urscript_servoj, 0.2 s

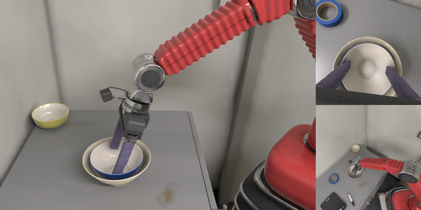R joints -54 35 87 0 39 0, 442 569 81, 19 25 -95, 81 -59 1, 104. Camera -58 963 626, 57 -64 -51, -73 -68 3
servoj([-0.9348, 0.6115, 1.5262, -0.0078, 0.6833, 0.0022])
rq_move(47)

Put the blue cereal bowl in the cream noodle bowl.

servoj([-0.9344, 0.6147, 1.5260, -0.0072, 0.6808, 0.0015])
rq_move(61)
